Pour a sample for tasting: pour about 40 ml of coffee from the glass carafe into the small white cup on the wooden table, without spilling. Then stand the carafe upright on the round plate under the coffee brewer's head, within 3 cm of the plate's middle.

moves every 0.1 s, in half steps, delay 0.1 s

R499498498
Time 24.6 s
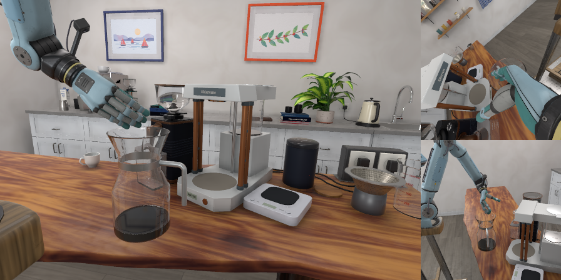C513 R454510399561549562556528422096t515488623i521606624m504606625r487607622l472604602e430406334

Rt507504501i500503499m500501500
Rt537527501i501509496m500509499r500504499
Rt558557487i503525486m500522495r499513495l497504497
Rt551582467i505531479m500539482r497528485l494509493
Rt512589453i505530475m500536479r495531480l490516486
Rt487563462l491516485
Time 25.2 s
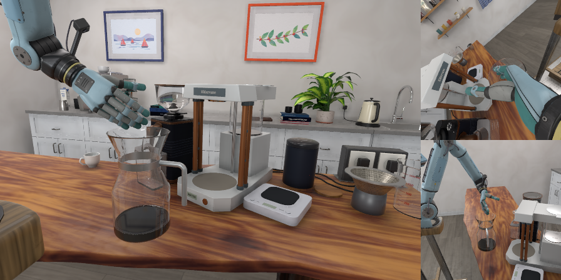C513 R454510399561549562556528422075t573538613i524627613m504629620r486620616l470606601e430406334

Rt479533481i501505495m501508493r498510491l494508492
Rt489509496i500497502m501500500l497503496
Rt496503499i499480512m500488509r500496503l499500499
Rt501498501i497457512m500463516r502477513l501492504
Rt502497503i497449502m500446509r503454513l504473508
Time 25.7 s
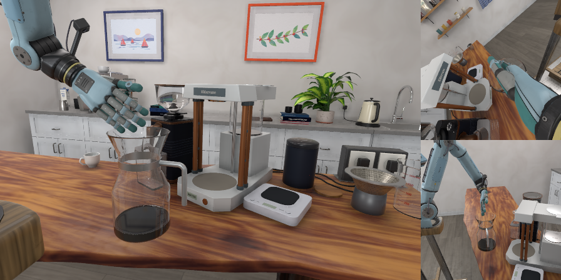C513 R454510399561549562556528422026t560601576i526635605m505648607r483642601l462617592e430406334

Rt502497503i498461493m500451500r503449504l506458502
Rt504497501m500468492r502462495l505464495
Rt503498500i500494496r501481494
Rt502498501i500498499r501493497
Rr500496497l501497497
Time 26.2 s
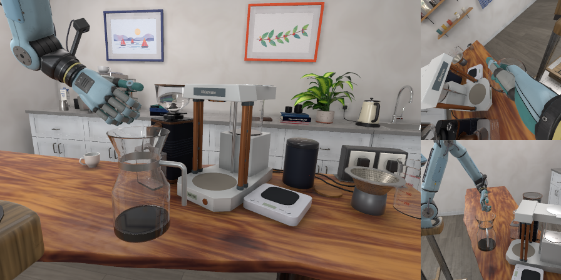C513 R454510399561549562556528422000t564597579i523581605m504585612r486582609l468572594e430406334

R503492495503502500500
R507484492507504499500
R513470484512508498500
R517458479517510499500
R525446470524514499500
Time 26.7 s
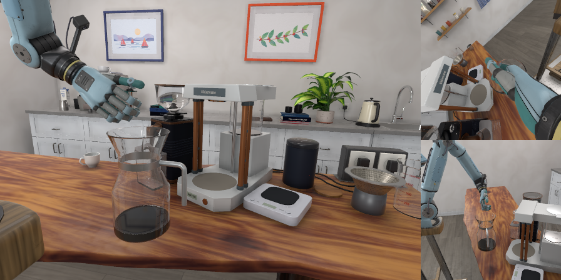C513 R455507398563547562554530422000t564596580i523580605m504584612r486578606l469569591e430405332

R534436463532518498500
R548430454540524499500
R560426447550530502500
R572434443555534505500
R579448442559538507500
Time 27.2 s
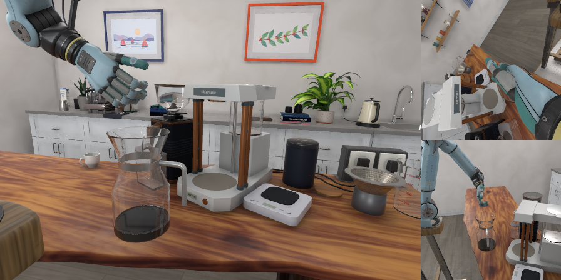C513 R464493390572531562543549424000t564596580i523580605m504584612r486578606l469569591e433400316

R585468446560538511500
R587484452561538516500
R587502459559538520500
R587518465557538524500
R586534470555538525500
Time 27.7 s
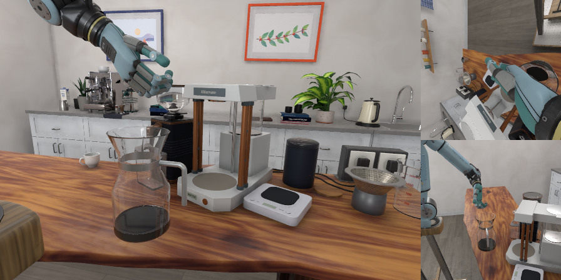C513 R483486378587512548518582446000t564596580i523580605m504584612r486578606l469569591e436398299

R586546473555538528500
R582558478553538532500
R579566481552538533500
R575572482551538536500
R569576481550536537500
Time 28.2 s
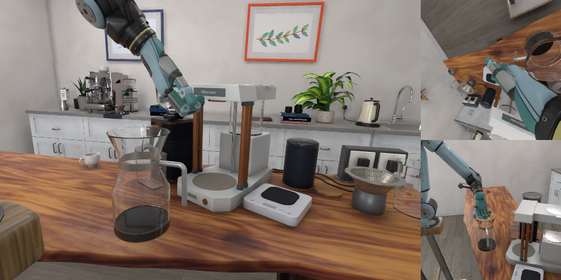C513 R503498371595517524485598488000t564596580i523580605m504584612r486578606l469569591e439398299

R564580480548536538500
R556580481547538540500
R551582480545540541500
R545580480544540542500
R539578479542538543500
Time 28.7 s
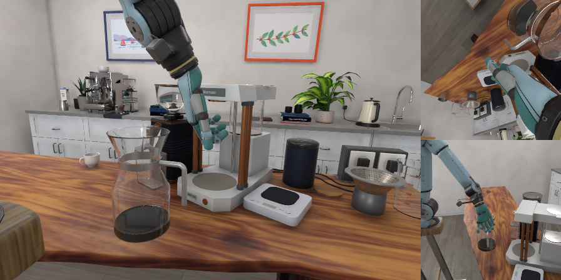C513 R516515367593536508463589527000t564596580i523580605m504584612r486578606l469569591e444399307

R532576480540540545500e535516564
R527572479540540545500e540520563
R519568479539540546500e547522560
R515560478539540546500
R509556480536540548500
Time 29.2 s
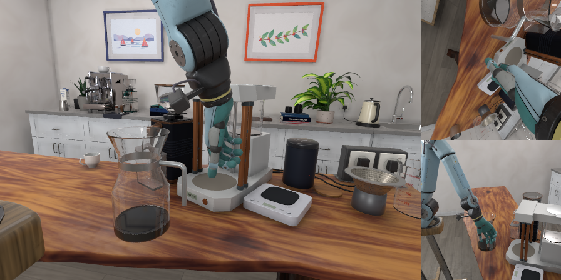C513 R522534362574567497452556568000t564596580i523580605m504584612r486578606l469569591e456403321

R504550482534540550500
R499544483534540552500
R495538484532540554500
R490534485531538555500
R486528488528538554500
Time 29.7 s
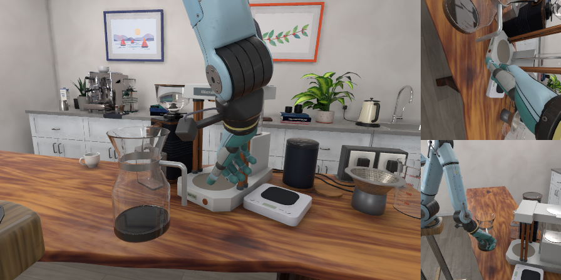C513 R522545358546589499461521590000t564596580i523580605m504584612r486578606l469569591e468408326

R483522491526536556500
R479516496525536557500
R478512497524534560500
R474508500523534561500
R474506503521532562500
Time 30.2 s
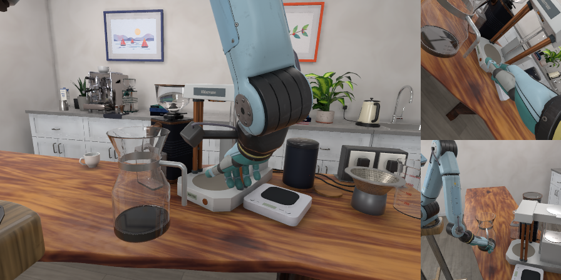C513 R517551358506599511486490598000t564596580i523580605m504584612r486578606l469569591e483415328

R472502507521530562500
R472500510520528564500
R473498511518526565500
R473498514518524568500
R473498514518522568500
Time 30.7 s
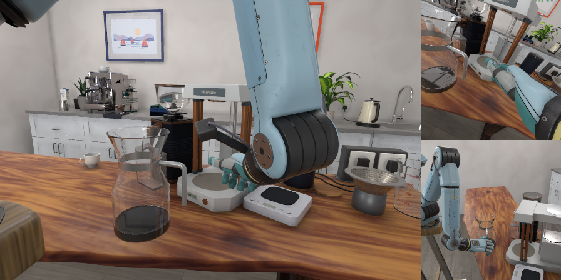C513 R510551360465589530517475595000t564596580i523580605m504584612r486578606l469569591e497424328

R474496515516520569500
R475496517516518569500
R474496518516516569500
R475498520515516567500
R476500519515514567500
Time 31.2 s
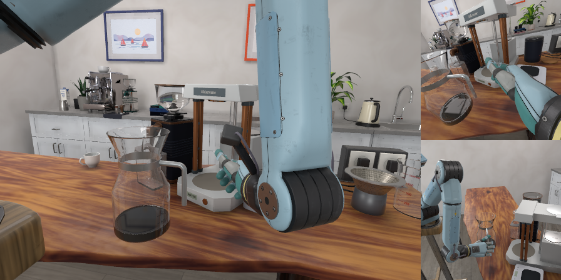C513 R503549364432556547544479587000t564596580i523580605m504584612r486578606l469569591e511437328

R479500519514510563500
R481502518512508557500
R482500516510506548500
R484502515508506539500
R487500510508504529500
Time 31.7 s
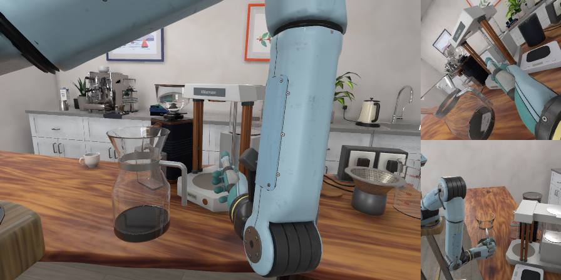C513 R498548369419516557557494582000t564596580i523580605m504584612r486578606l469569591e522451328

R491500507505502522500
R492500503504502515500
hold
hold
hold
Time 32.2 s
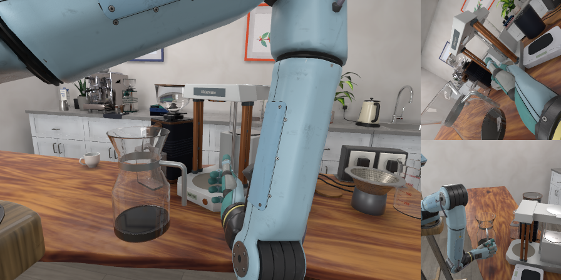C513 R497548371419500559559500581000t564596580i523580605m504584612r486578606l469569591e526458328

hold
hold
R497496500
R496496498
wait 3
R484498505
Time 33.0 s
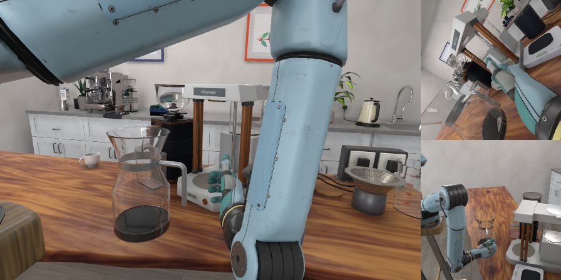C513 R496548371419500559559500581000t564596580i523580605m504584612r486578606l469569591e526458328

R470500511
R452500520
R440502524
R433502522
R434502517i500495498m500495497r501495498l500495498
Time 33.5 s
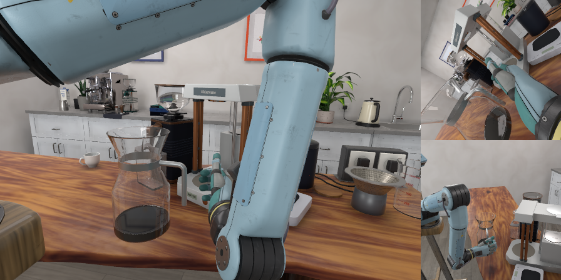C513 R488548375419500559559500581000t564596580i523580605m504584612r486578606l469569591e525459332

R439500507i499487493m500486492r501487492l501489494
R447500501i499487493m500486492r501487492l501489493
R453498496i500488492m500487491r501488491l500500501
R461498495i500490491m501489490r500490490e496506518
R476498496i500492490m501490490r500491490
